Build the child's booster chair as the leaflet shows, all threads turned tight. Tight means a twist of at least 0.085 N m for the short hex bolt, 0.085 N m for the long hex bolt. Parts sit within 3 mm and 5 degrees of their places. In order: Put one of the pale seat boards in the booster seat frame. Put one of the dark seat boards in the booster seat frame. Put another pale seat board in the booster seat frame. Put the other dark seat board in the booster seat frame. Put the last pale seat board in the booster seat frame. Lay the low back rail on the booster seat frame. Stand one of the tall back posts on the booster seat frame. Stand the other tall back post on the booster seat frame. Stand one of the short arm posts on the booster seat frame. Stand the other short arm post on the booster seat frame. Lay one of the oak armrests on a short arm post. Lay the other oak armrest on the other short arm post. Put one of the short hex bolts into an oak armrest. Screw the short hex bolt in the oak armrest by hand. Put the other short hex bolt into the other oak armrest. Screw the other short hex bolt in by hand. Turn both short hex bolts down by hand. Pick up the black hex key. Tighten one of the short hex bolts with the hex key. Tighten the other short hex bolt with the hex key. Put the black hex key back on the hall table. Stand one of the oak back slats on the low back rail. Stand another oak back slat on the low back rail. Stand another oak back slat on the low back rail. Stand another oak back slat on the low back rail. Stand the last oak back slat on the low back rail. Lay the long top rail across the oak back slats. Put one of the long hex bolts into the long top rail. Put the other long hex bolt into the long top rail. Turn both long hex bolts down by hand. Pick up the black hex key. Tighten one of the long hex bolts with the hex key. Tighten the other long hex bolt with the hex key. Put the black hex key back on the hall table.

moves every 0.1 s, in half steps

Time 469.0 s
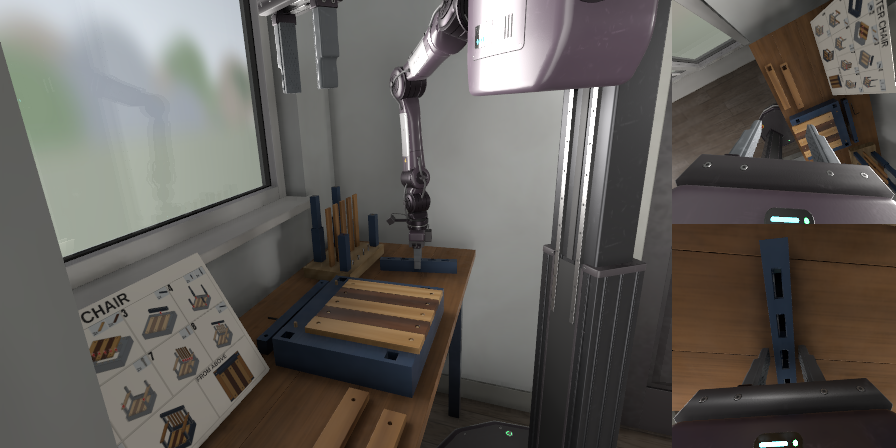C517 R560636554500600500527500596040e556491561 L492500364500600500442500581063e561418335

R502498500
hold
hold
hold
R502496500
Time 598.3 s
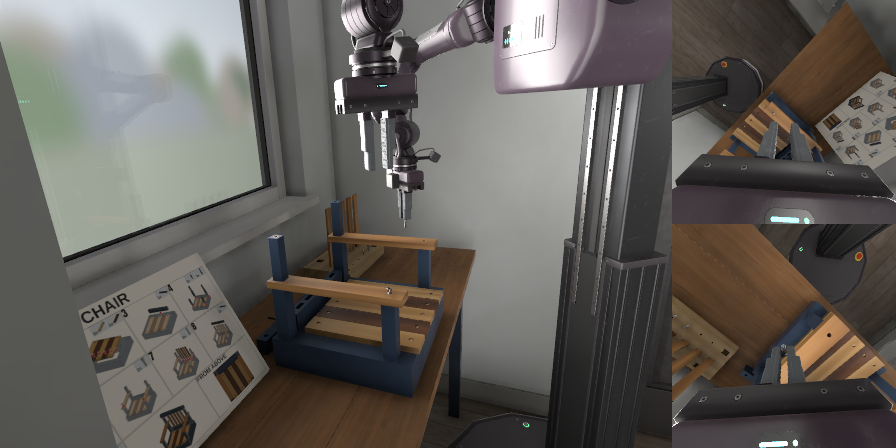C517 R541579502500600500536500407008e555474566 L514528398500600499403500474017e561435346

R545476410500466500500 L509530529500462502500
R541488419500468500500e433526432 L511530528502464500500
R530506441500478500500e450524443 L509532527502464500500
R515526471500490498500 L507536527500462500500
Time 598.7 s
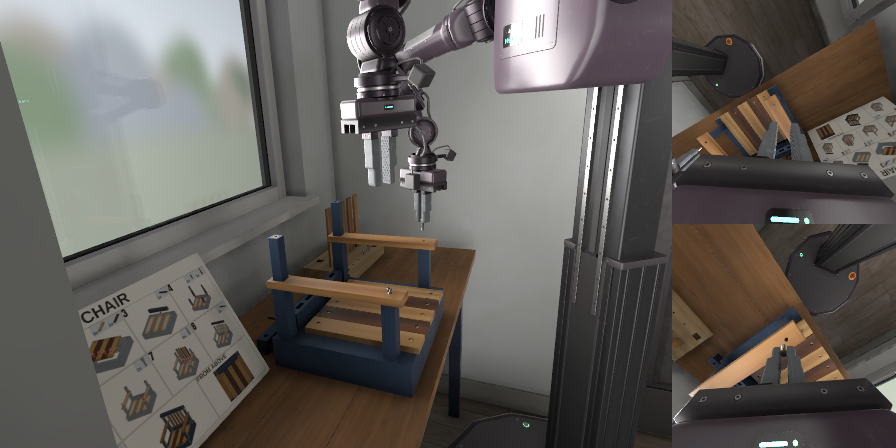C517 R549577485499600500556501417008e542480553 L516535404500600500415500448017e557440349

R507530494 L509540529500462500500
R502516501 L510544532500464500500e478528520
R502504501 L510554531500464500500e477534522
L509566527500462500500e477544522
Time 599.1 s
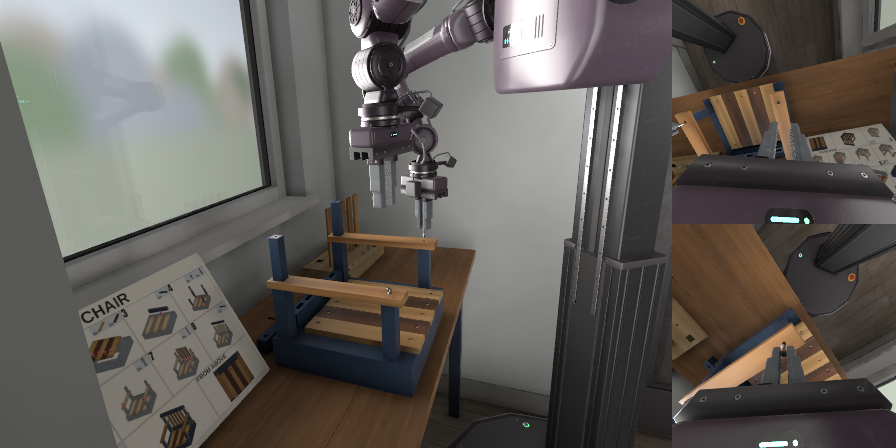C517 R550581484500600500557500418008e542482552 L518548412501600500436500423017e552447353

L508580523500466502500e476554529
L505594519500472502500e478562528
L505602513500480500500e481566530
L506602507500490500500e487562528
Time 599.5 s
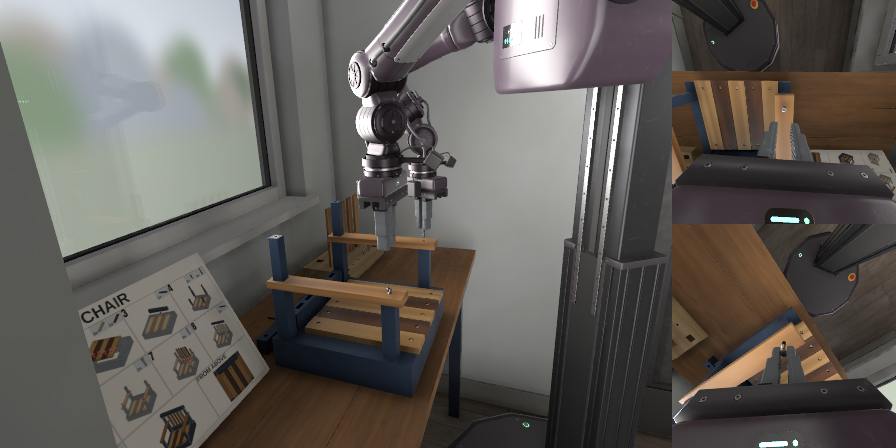C517 R550581484500600500557500418008e542482552 L518567416501600500451500413017e547460359

R504500499 L504586501500496502500
L502562500
L504536499
L503514497
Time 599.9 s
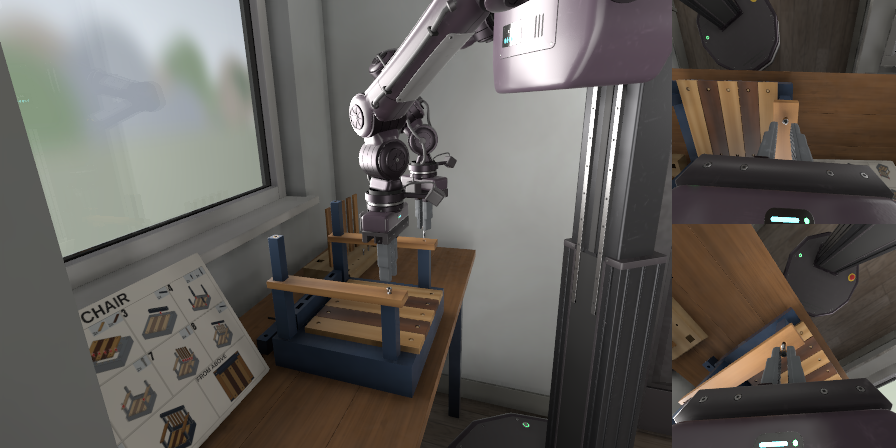C517 R550581484500600500557500418008e542482552 L519582416500600500453500412017e547469363

hold
hold
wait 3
L501496498
hold
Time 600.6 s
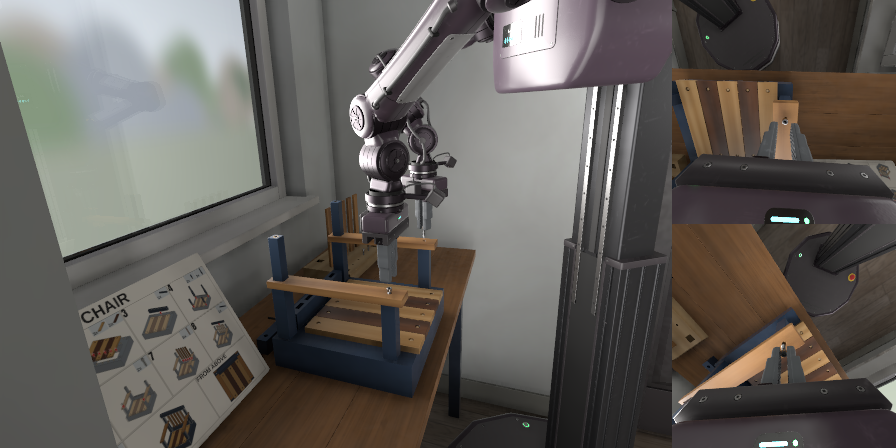C517 R550581484500600500557500418008e542482552 L518582416500600500453500412017e547469362

hold
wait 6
R502500500
R502506500500500502500
R504510499
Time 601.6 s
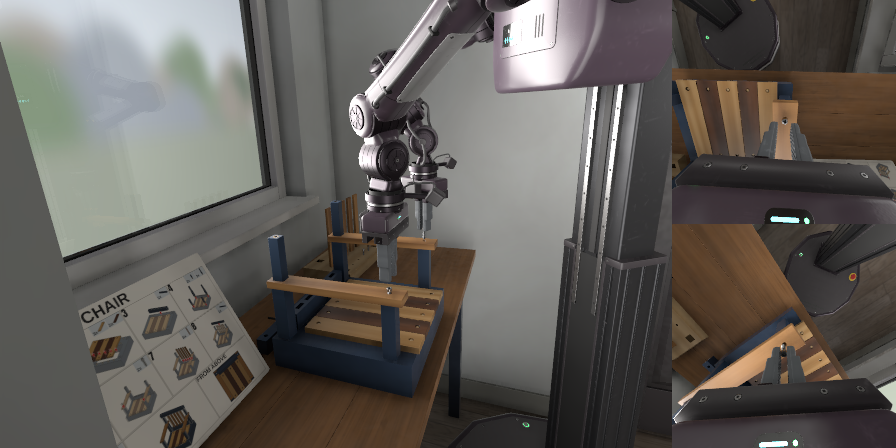C517 R550582484500600500557500418008e542482552 L518582416500600500452500412017e547469362

R503508497
R501508498
R502510500
R502510500
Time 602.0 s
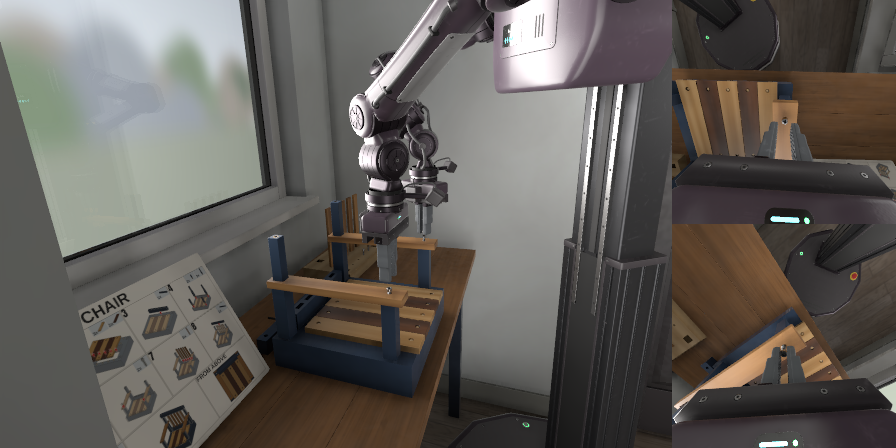C517 R550585484500600500557500418008e542483551 L518582416500600500452500412017e547469362

R504508499
R504508499
R502510500
R502510500
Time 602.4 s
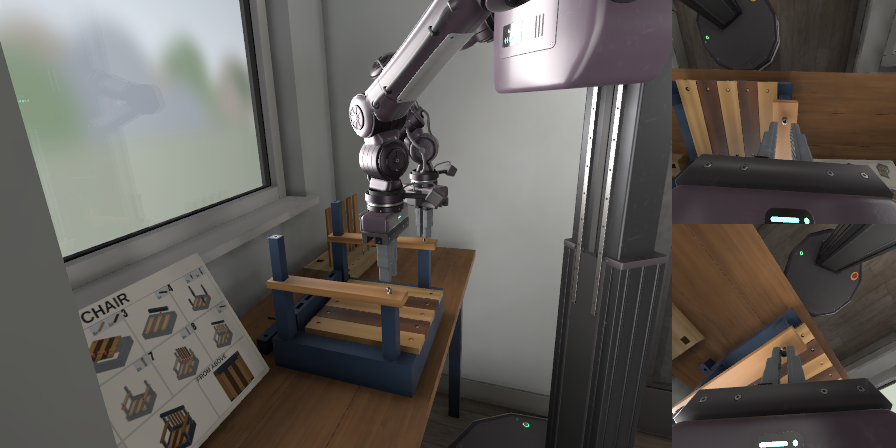C517 R550587484500600500557500418008e542484551 L518582416500600500452500412017e547469362

R502508500
R502506500
hold
hold
R502496500
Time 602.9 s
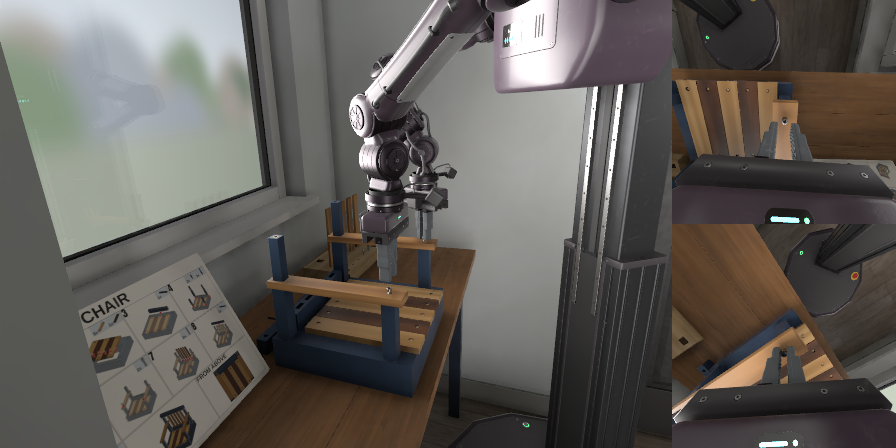C517 R550588484500600500557500418008e542485551 L518582416500600500452500412017e547469362

hold
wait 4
R502498500500500500510
hold
hold
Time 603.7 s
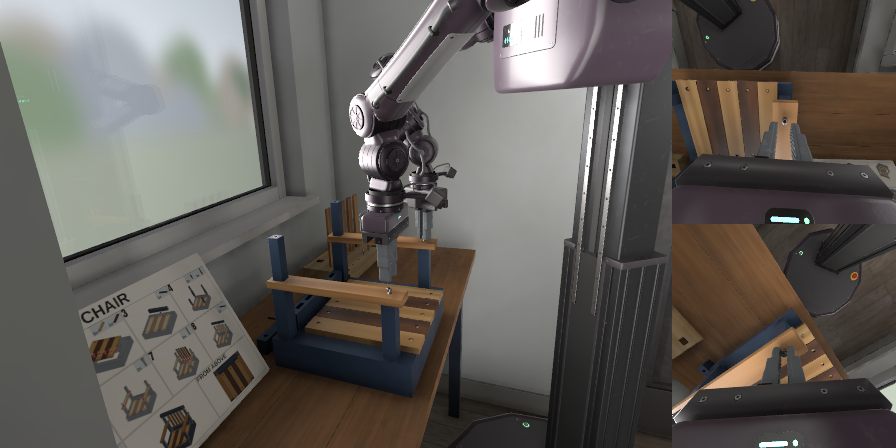C517 R550588484500600500557500418009e542485551 L518582416500600500452500412017e547469362

hold
hold
hold
R504498499502494500500
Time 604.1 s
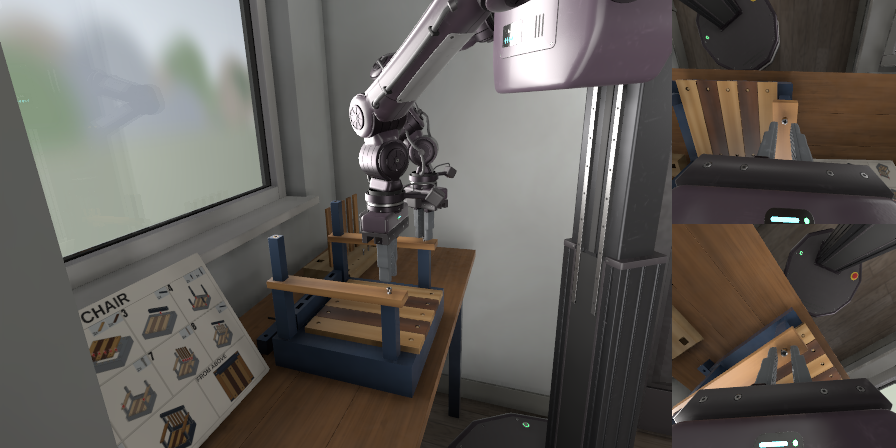C517 R550588484500600500557500418018e542485551 L518582416500600500452500412017e547469362

R504498499502482500500
R502500500500470500500
R502500500500460500500
R502498500500440500500
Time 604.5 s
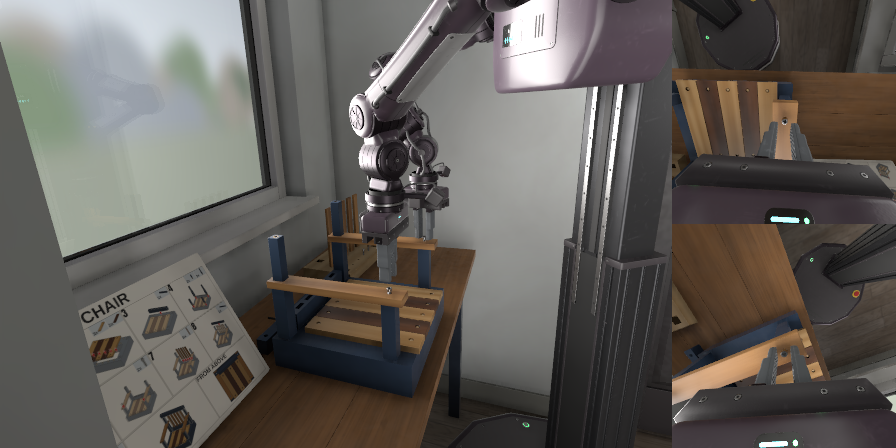C517 R550588484500600501577500436018e542484550 L518582416500600500452500412017e547469362

R501498498500418500500e485486491
R501498498500404500500
R501498498500400502500
R502500500500400500500e485482489
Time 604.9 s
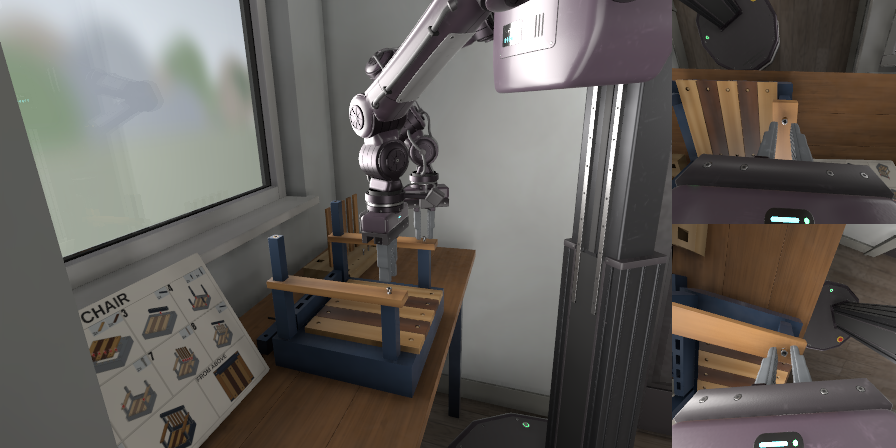C517 R550588484500600500600500504018e539482548 L518582416500600500452500412017e547469362

R502500500500400500500
R502498500498398500500e484480486
R504498499500398500500
R502498500500400500500e494492493
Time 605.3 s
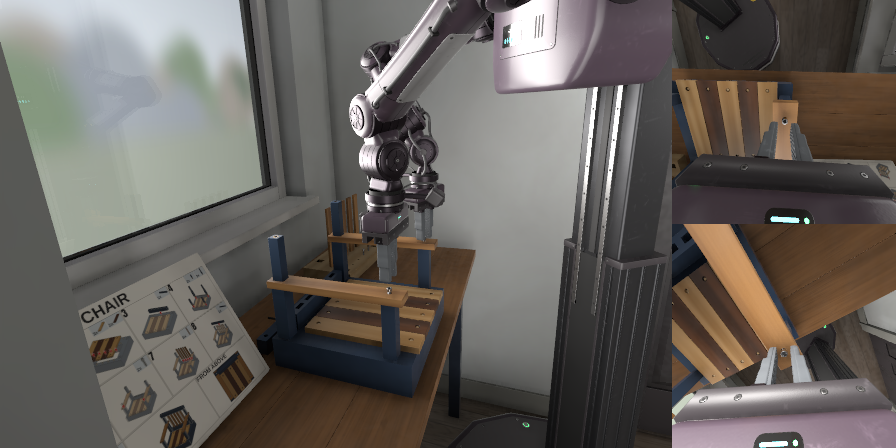C517 R550588484500600500568500573018e535478546 L518582416500600500453500412017e547469362

R502498500500400500500
R504500499500400500500e498498499
R503500497500398500500e500502500
R502498500500400500500e500502502
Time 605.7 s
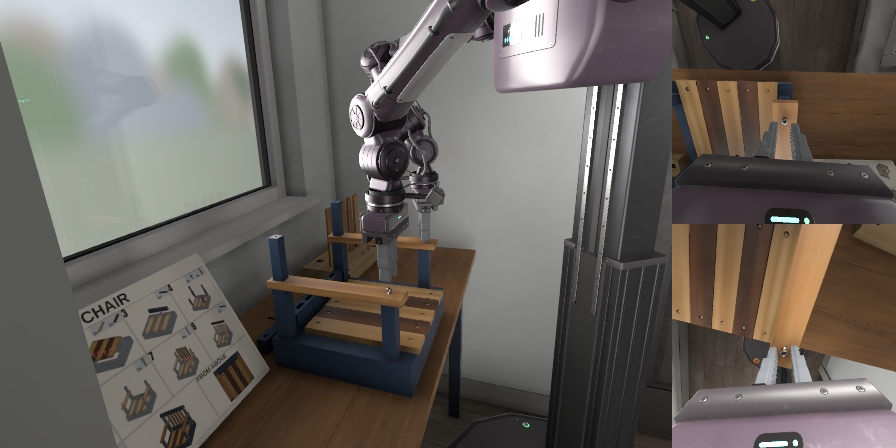C517 R550588484500600500498500600018e535477545 L518582416500600500452500412017e547469362

R502498500498400500500e502500501
R502498500498398500500
R502498500500398500500e500500498
R502498500500400502500
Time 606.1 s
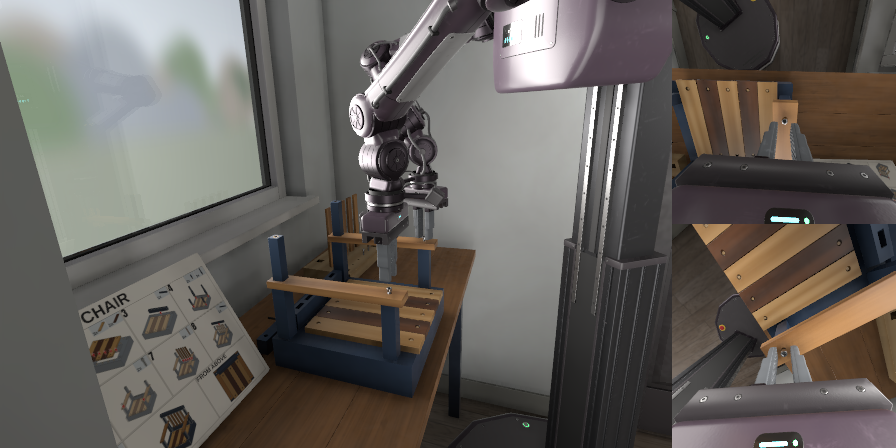C517 R550588484501600500429501570018e535477546 L518582416500600500453500412017e547469362

R502500500500400502500e500500498
R501500498500398500500
R504500499500400500500e500502500
R502498500500400500500
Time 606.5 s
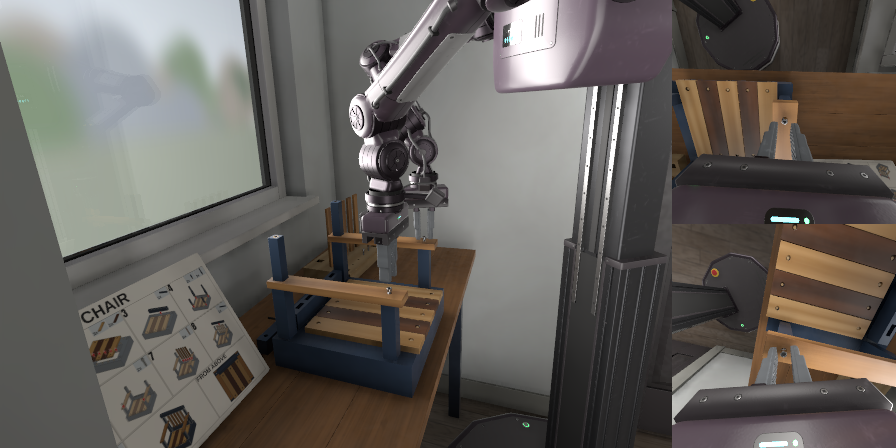C517 R550588484500600500401500510018e535477545 L518582416500600500452500412017e547469362

R504498501500398500500e500500498
R501498498500398500500e500502500
R502500500500400500500
R502500500500412500500
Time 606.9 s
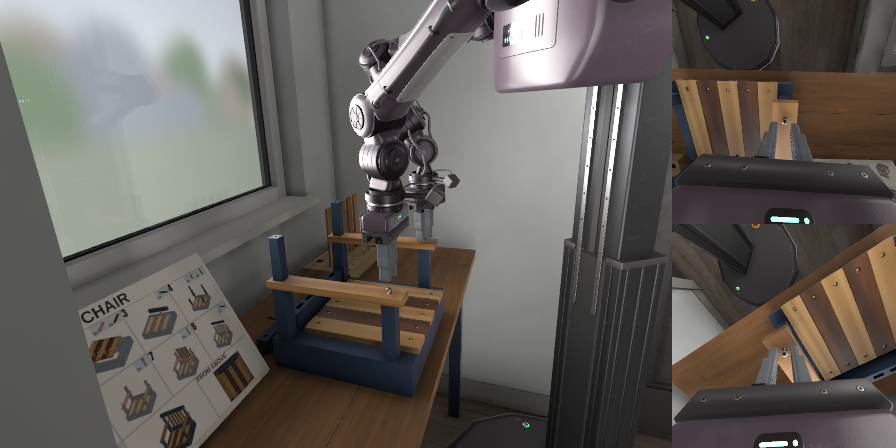C517 R550588484501600500427500431018e534476544 L518582416500600500453500412017e547469362

R502498500500432500500
R501498498500456500500
hold
hold
